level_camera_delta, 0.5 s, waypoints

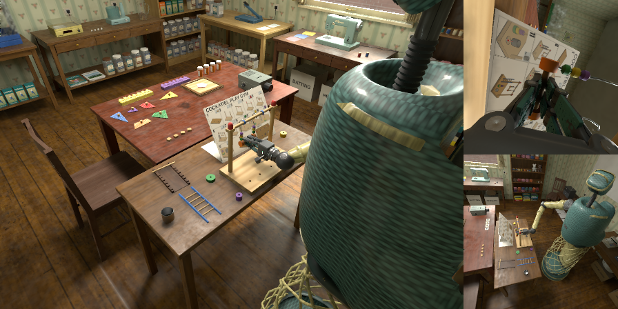R 88 846 1193, -70 1 72, -1 -100 1, 10. Base. Camera 977, 0 62 79, 100 0 0

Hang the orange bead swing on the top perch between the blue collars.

R508457490500500500490 B500500500
